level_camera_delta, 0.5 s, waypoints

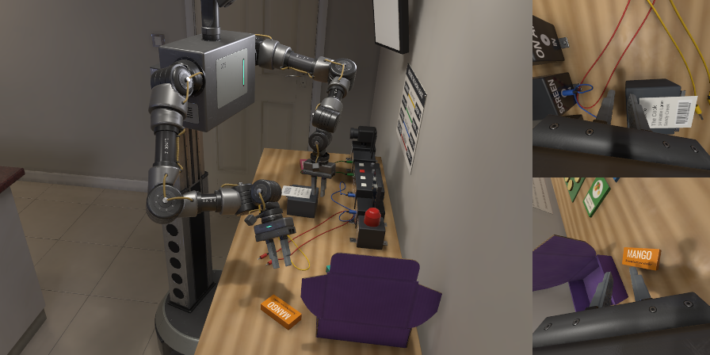R 60 813 976, 23 75 -62, -80 51 32, 30. L 214 845 1427, 3 99 -11, -87 8 48, 24. Base. Camera 962, 1 48 88, 100 -2 0

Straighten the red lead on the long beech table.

R500500500 L500500500500501500500 B498500354
